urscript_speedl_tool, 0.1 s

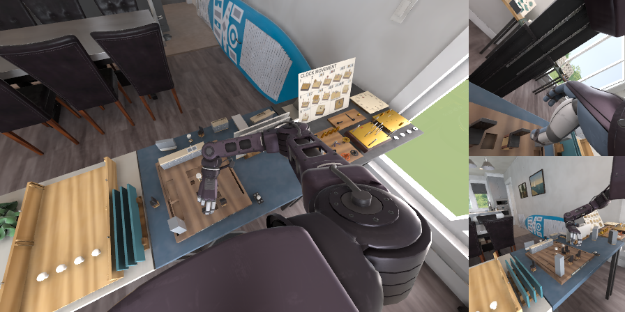R -94 593 160, -22 94 -28, 7 -27 -96, 54, tips 12 6 104, 20 73 105, 5 72 105, -8 34 55, -18 33 50. Base. Head -25 58. Camera 747, 0 85 53, 100 0 0

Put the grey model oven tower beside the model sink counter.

speedl(in_tool([0.009, -0.058, -0.020, -0.18, -0.36, 0.91]), a=5)
rq_move(87)
set_thumb([0.000, 0.000, 0.000])
set_index([0.000, 0.000, 0.000])
set_middle([0.000, 0.000, 0.000])
set_ring([0.000, 0.000, 0.000])
set_little([0.000, 0.000, 0.000])
set_base([0.000, 0.000, 0.00])
set_head([0.00, 0.00])
